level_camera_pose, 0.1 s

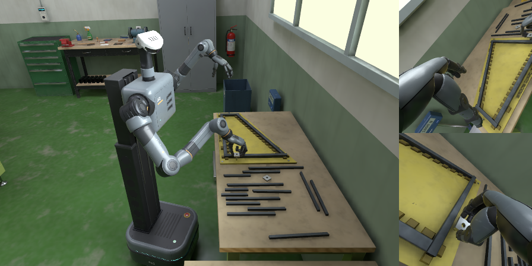R 182 851 1210, 1 100 0, 100 -1 0, 27, tips 17 22 124, 25 67 125, 6 66 125, -14 43 57. L 127 564 1700, 5 100 -2, -88 6 47, 96, tips 17 13 122, 29 -106 123, 6 -107 125, -18 -107 121. Base. Camera 909, -2 51 86, 100 4 0
R546713552501600500600499500027t500500500i500500500m500500500r500500500 L532641675505600498412506547096t500500500i500500500m500500500r500500500 B500500500

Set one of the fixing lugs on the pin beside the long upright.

R546713552501600500600499500013t501513497i500494499m500494498
